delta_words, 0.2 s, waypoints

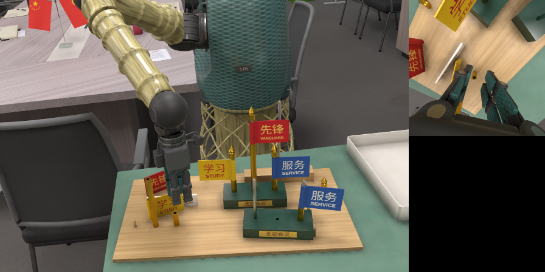R -117 652 901, 0 100 0, 34 0 -94, 30. Base. Camera 765, -4 48 88, 100 8 0

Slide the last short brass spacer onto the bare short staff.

R left 3 down 21 tipaway 0 B500500500
